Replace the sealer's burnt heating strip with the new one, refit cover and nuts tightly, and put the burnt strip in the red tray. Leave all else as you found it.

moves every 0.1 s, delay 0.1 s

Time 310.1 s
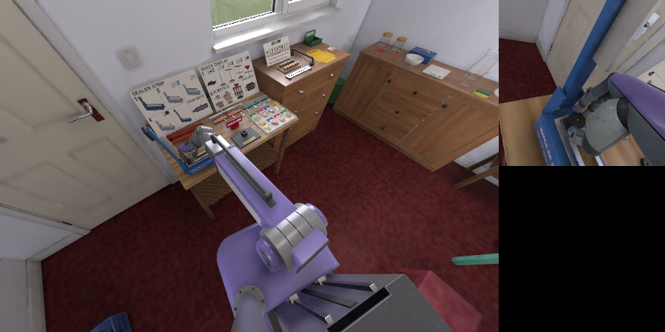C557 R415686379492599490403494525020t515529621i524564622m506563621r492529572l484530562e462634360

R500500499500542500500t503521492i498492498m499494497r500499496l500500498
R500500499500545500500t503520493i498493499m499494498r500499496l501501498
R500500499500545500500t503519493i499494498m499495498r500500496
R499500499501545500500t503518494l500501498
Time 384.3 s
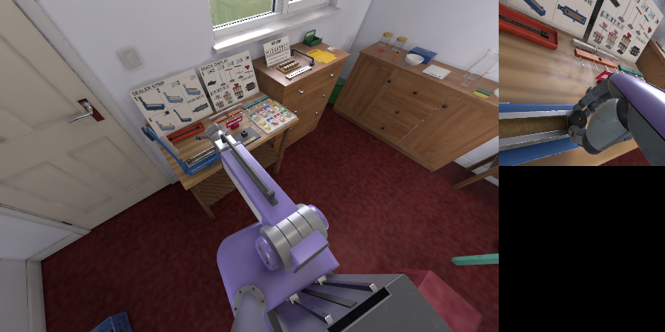C557 R454687409499600499508501600020t515531622i524566622m506566623r492528566l483530557e469633360

R501499501501560499500m500495498
R502499501500560498500t501511496m500494498
R502499501499561498500t501514496i499495500m500493498
R502499501499561499500t502516495
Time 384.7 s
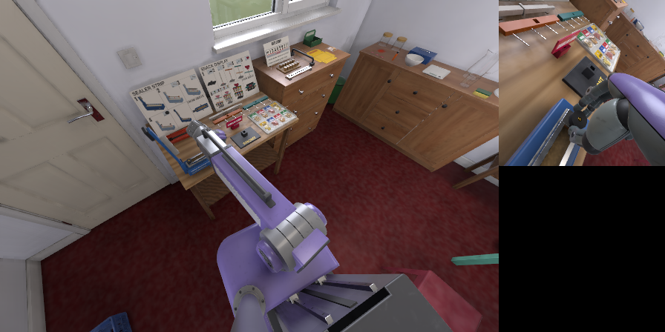C557 R454687409499600501579501561021t515530622i524565622m506565623r492528564l483531556e451633369

R502498501499554499500t501510497i499497499m500496498
R502498500499540499500t501502499i500500499m500500499r500500499
R502499500499525499500t501499500i500501499m500501500r500500501
Ri500502500r499500500
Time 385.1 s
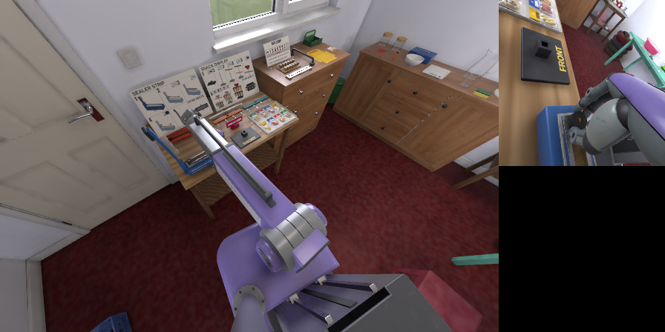C557 R454686409500600501600500493021t513529622i524565622m507565623r492528564l483531556e441633387

Rt502500500m500501500r500500499
Rt502500500i500502500m500502500r500500499
Rt502497500i500504500m500504500
R501499500500501500500t502497500i500503500
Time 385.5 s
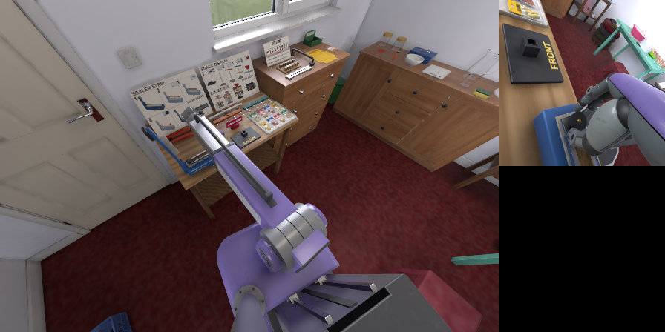C557 R454686409500600500599500483026t514527622i524567622m507567623r492528564l483531556e441634390

Rt501497499i500501500
R501499500500498500500t500498500i500500501m500502500r500500503l500499504
R501499500500490500500i500501501m500502500r500499505l499500505
R501499499500479500500r499502508l500500506
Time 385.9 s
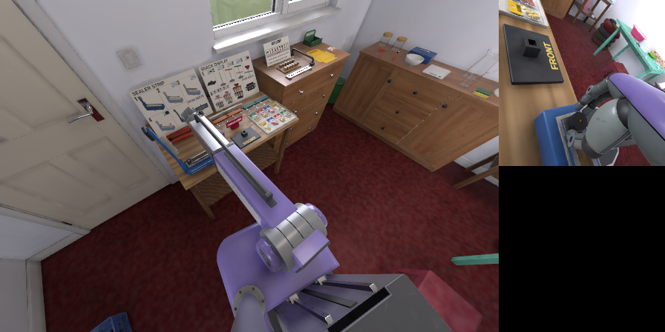C557 R454686409501600500599499485032t515523622i524569623m507570623r492528566l483531558e441634390

R501499499500463501500i500502500r499501506l500501509
R501499499500449501500r499502507l500501509
R501498499501441500500r500501503l500500505
R501498499501439500500r500501502l500501504
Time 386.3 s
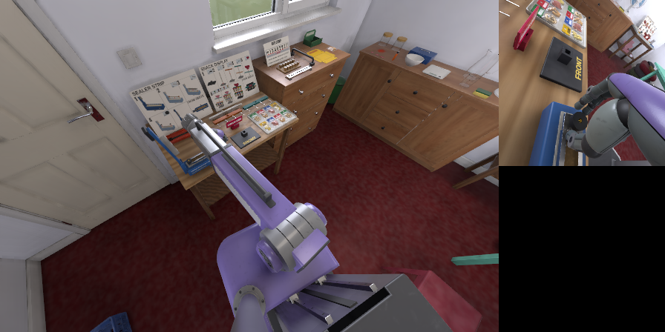C557 R454687409500600499592500540034t515523622i524571623m507572623r491530575l482531567e444633378

R501499498501440500500r500501502
R502499499501441501500
R502499499501440501500l500501502
R502499499501442501500
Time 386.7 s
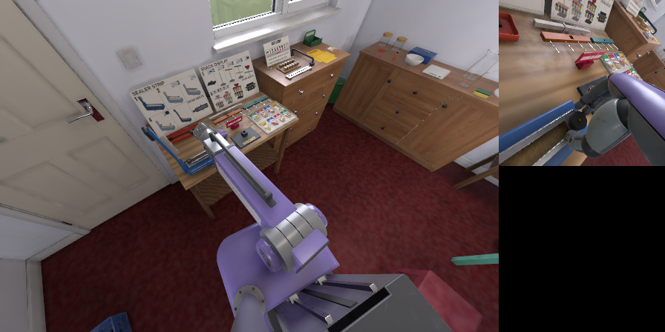C557 R454686409501600499531501595034t515523622i524572623m507572623r491531578l482532570e461633362

R502499499501445501500
R502498500501447502500
R502498500500447502500
R502498501500446502500
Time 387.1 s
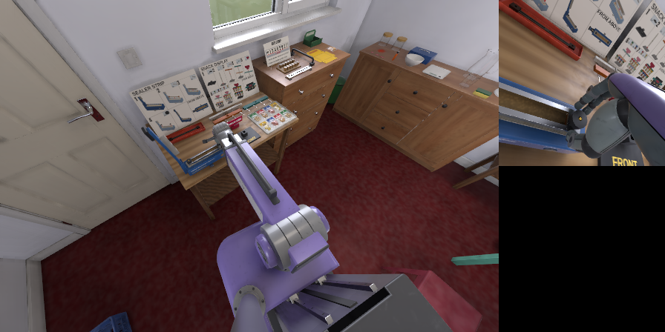C557 R454687409501600500456501590034t515523622i524572623m507572623r491531579l482532570e479633362

R501499501500444502500
R501499501500442502500
R501498500499440502500
R501498500499439501500
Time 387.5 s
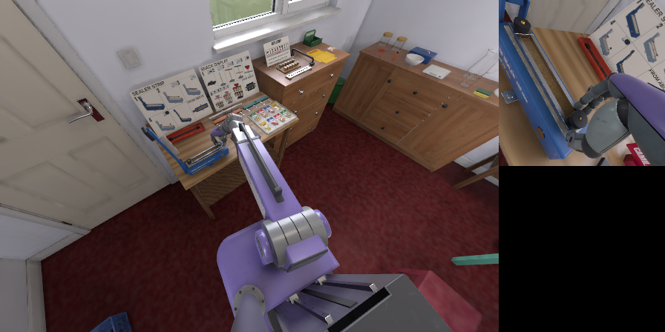C557 R454687409501600501405501532034t515523622i524572623m507572623r491531579l482532570e489633377

R501499501499440501500
R500499501498441501500t500501500
R501499501498440500500t500505500i500496500m500496500
R501499500499441500500t500506500m500495500
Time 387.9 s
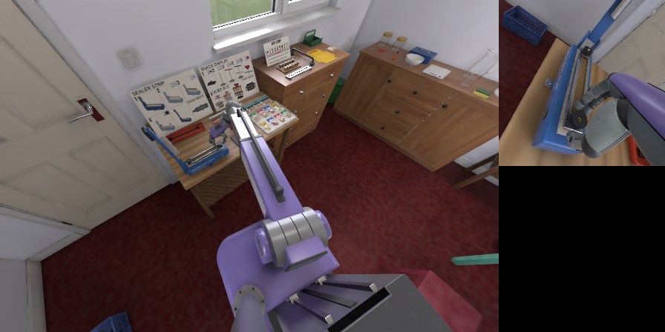C557 R454687409500600501413500451033t515523622i524572623m507572623r491531579l482532570e486633399

R501498500498451500500i500495500
R501498500498466499500t500502499i500499500m500499500
R500498500499487499500t501509497i499496499m499496498r500500497l500500499
R501499500499506500500t502518494i499491498m499491497r500499496l501499496
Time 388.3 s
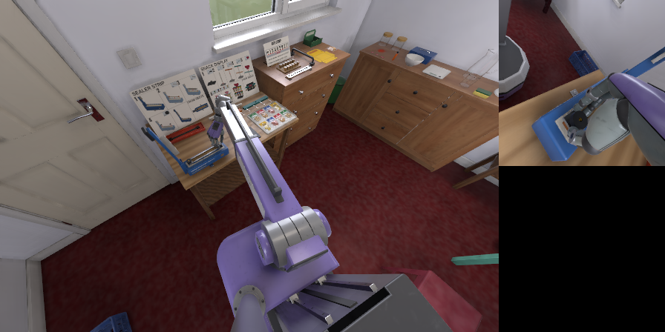C557 R454686409500600500456500410024t515528622i524567623m507567623r491531579l482532570e473634412

R501499499500528500500t502524490i498488497m499487495r500499496
R501499499500546500500t502521492i499490498m500489496r500499496l502499496
R501499499500556500500i499490498m500488496r500499496l502500496
R500499499500559500500t502522491i499489497r500499496l501500496
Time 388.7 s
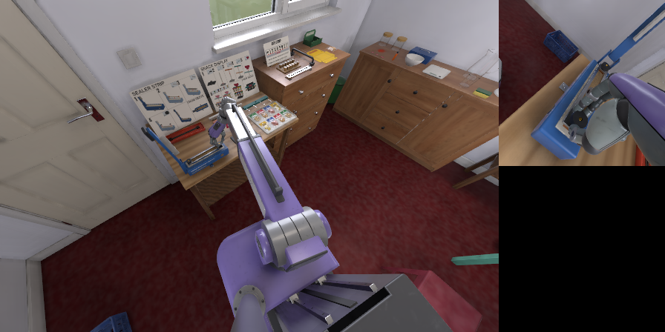C557 R454687409500600500421500438019t516532621i524565622m506566622r492530574l483531565e480634407

R500499499501560500500t502520492i498490497m499489496r500499496l501499496
R500499499501560501500t501517494i498493498m499491497r500499496l500499496
R501499500501560501500t501514495i499495499m499493497r500499496l500500496
R501499500501559500500t500513496m500493498r500499496
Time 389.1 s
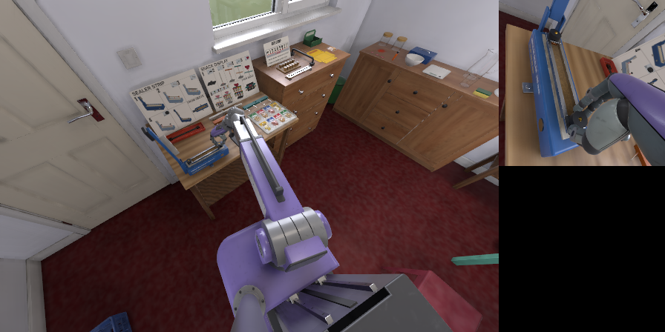C557 R454686409500600499404500528019t516531621i523565622m506566622r492529569l483530559e490633382

R500499500501557500500t500512496i499495499m500494498r500499496l500500498
R500499500502556500500t500511496r500500496
R501499501501554500500t500510497m500494498
R501499501501552500500i499496499
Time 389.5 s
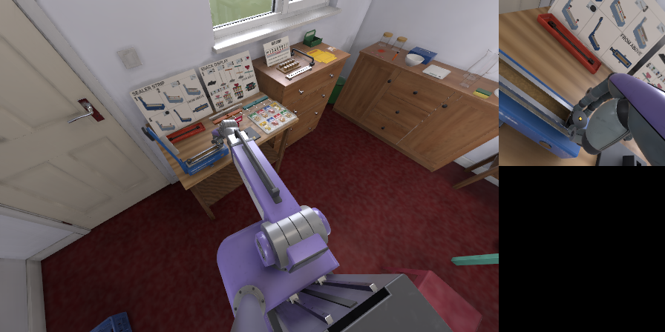C557 R454686409500600499444500583020t516531621i523565623m506566623r492528566l483531557e485633367

R501499501501553499500r500501497
R501500501501556499500m500495498
R502499501501559499500
R502499501500560499500t500512496i499495499
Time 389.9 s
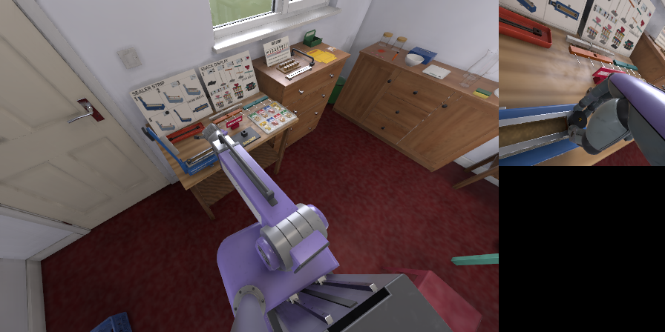C557 R454687409499600500517500599020t516530622i523565622m507566622r492529564l483531557e470633360

R502499501500560499500
R502499501500560499500t500515495i499495499m499493498
R503499501499560499500
R503500500499560499500i500496499m500494498
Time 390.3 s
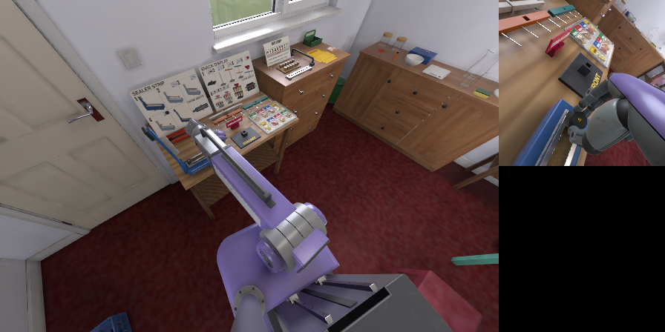C557 R454686409499600501585500553020t515530622i523564622m506565622r492529564l483530557e451633369

R503499500498555499500t501510497i500497500m500496499r500500499
R502499500498541499500t500502500i500499500m500499500r500500499
R502499500498526500500t501500500i500501500m500501500r499500500
R502499499499512500500t501499500r499500500
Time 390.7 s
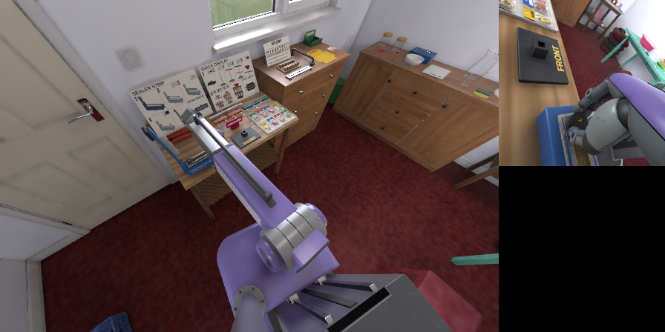C557 R454686409501600501599499490021t514529622i523564623m506566623r492529564l483530557e441634386

R502499499499504500500i500502500m500501500r500500499
Rt501500500i500502500m500501500r500500499
Rt501497499i500504500m500504500
Rt501496499
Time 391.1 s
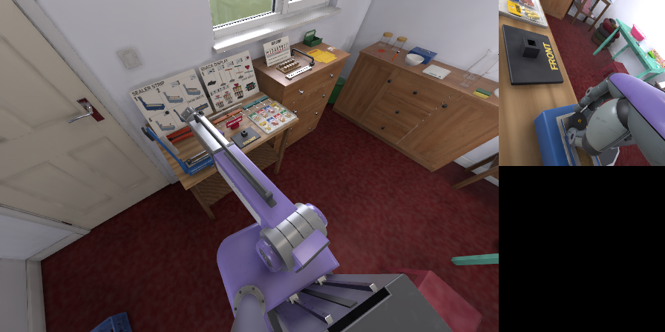C557 R454686409501600501599499483025t515527622i524566622m506567623r492529564l483530557e441634390

hold
R501500499500498500500t500498500i500502500m500502500r500500503l500500502
R501500499500492500500i500502500r500499506l500501508
R501499499500481501500i500503500r499501509l500500506
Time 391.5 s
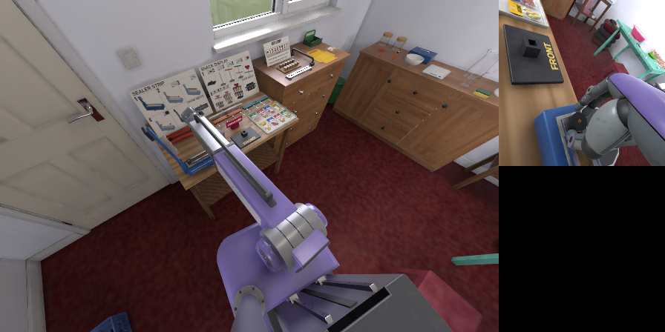C557 R454687409501600500599499485032t515523621i524569622m507571623r492529566l482530558e441634389

R501499500500464501500m500501500l500501509
R501499499500450500500l500501506
R501499499500442500500r500501503l500501506
R501498499500440500500r500501503l500501502
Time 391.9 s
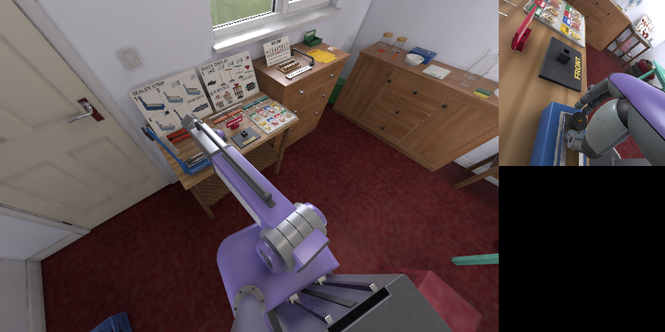C557 R454687409500600500593500538034t515523622i524572622m507572623r491530575l482531567e444634378

R501499499501440501500l500501502
R501499499501440501500l500501502
R502499498501440501500r500501501
R502499499501441501500
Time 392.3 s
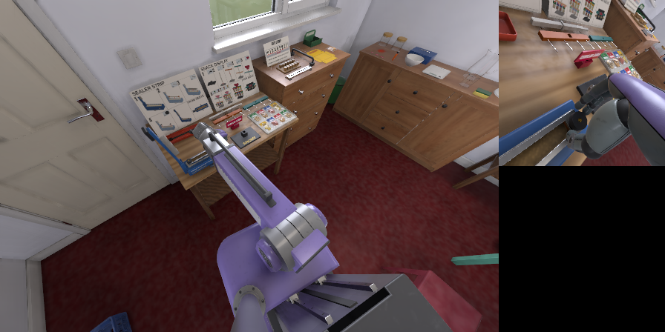C557 R454687409501600499523501597034t515523622i524572622m507572623r491531578l482532569e465633361

R502498499501444501500l500500501
R502498500501446502500
R502498500501447502500
R502499501500447502500
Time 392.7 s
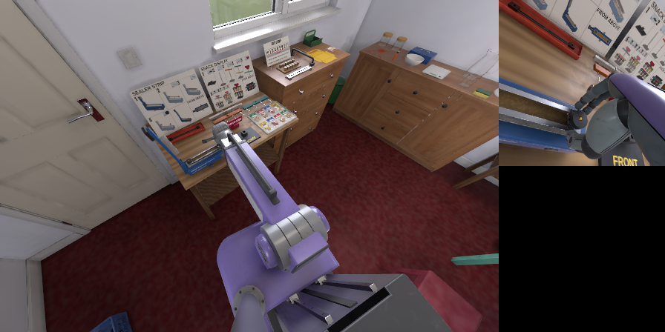C557 R454687408501600499457501590034t515523622i524572622m507572623r491532578l482532570e478633362

R502499501500445502500
R501498501500442502500
R501498501499440502500
R501498501499440501500
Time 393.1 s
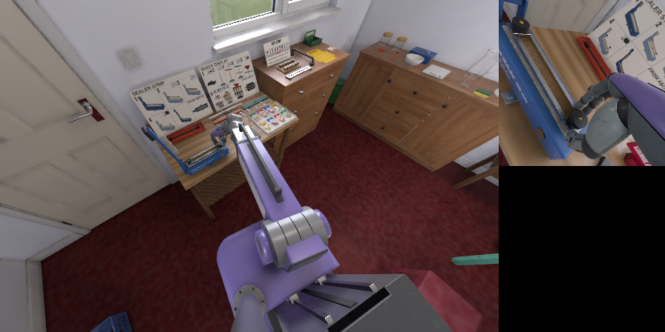C557 R454687409501600501406501533034t515523622i524572622m507572623r491532578l482532570e489633376

R501499501499440501500
R501499500498440501500i500503500
R501499500498440500500t500503500i500499500m500497500
R501499500499440500500t500504500i500498500m500495500
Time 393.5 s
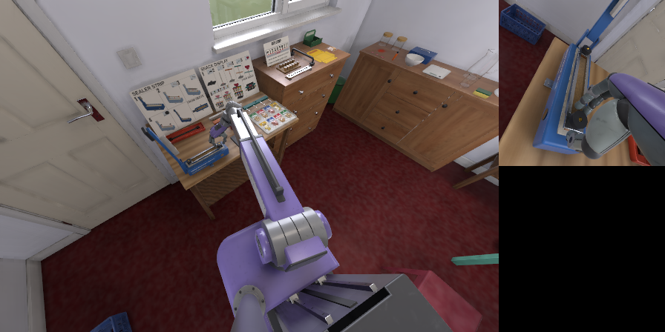C557 R454687409500600501412501452035t515523622i524573622m507572623r491532578l482532570e486633398

R501499500498450500500i500494500
R501498501498465500500t500504500i500498500m500496500
R500498500499485500500i500498500m500497500
R501498500499504499500t499503500i500498500m499500500
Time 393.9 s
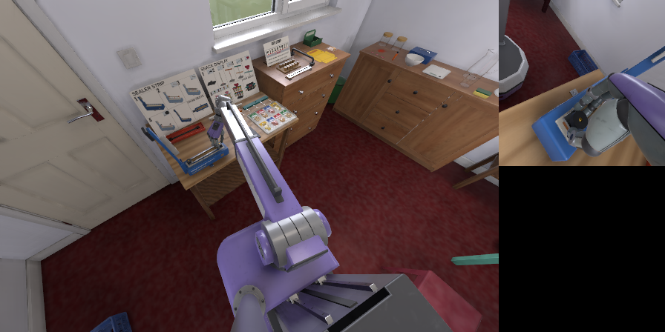C557 R454687409499600500456500410025t516528622i524569622m506567623r491532578l482532570e473634411

R501499499500526499500
R501499499500544500500t500499501m500501500
R501499499500556501500t501498500i500498500
R501499499500560501500t501506498i499500500m500497499r500500499
